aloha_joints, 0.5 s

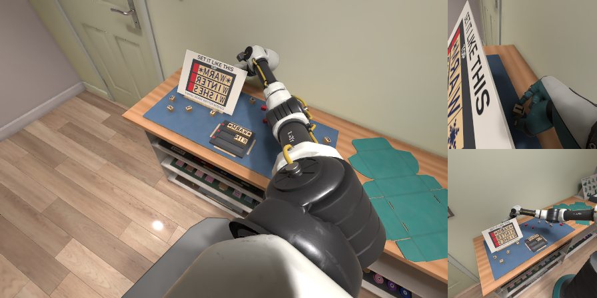R joints 40 53 50 65 -60 0, 536 -640 33, 19 36 -91, 88 -47 0, 16, tips 15 25 124, 15 68 125, 7 44 74, -10 40 66, -21 39 59. Torso joints 267. Base. Head -47 52. Camera 90 -61 567, 34 -45 -83, -73 -68 7
[0.703, 0.922, 0.878, 1.139, -1.048, 0.002, 0.16, 0.015, 0.025, 0.124, 0.015, 0.068, 0.125, 0.007, 0.044, 0.074, -0.010, 0.040, 0.066, -0.021, 0.039, 0.059, 0.267, 0.000, 0.000, 0.000, -0.821, 0.909]

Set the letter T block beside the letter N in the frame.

[0.706, 0.921, 0.874, 1.137, -1.047, -0.001, 0.09, 0.015, 0.029, 0.124, 0.015, 0.063, 0.125, 0.007, 0.044, 0.074, -0.010, 0.040, 0.065, -0.021, 0.039, 0.059, 0.267, 0.000, 0.000, 0.000, -0.820, 0.909]
